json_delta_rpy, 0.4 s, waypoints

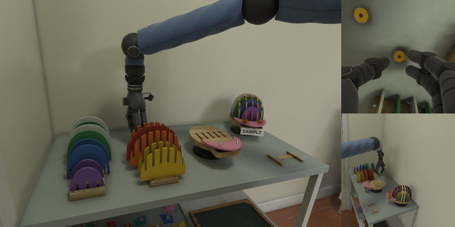R 858 301 854, 0 0 -100, -99 -17 0, 28, tips 0 -26 176, 15 25 178, -15 25 179. Camera 59 504 1216, 86 -39 -32, -40 -92 5

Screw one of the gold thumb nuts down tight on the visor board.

{"arm": {"position": {"x": 0.1, "y": -0.2, "z": -31.5}, "thumb": {"thumb_x": 0.0, "thumb_y": 0.0, "thumb_z": -0.1}, "index": {"index_x": 0.0, "index_y": 0.2, "index_z": 0.0}, "middle": {"middle_x": 0.0, "middle_y": -0.1, "middle_z": 0.1}}}
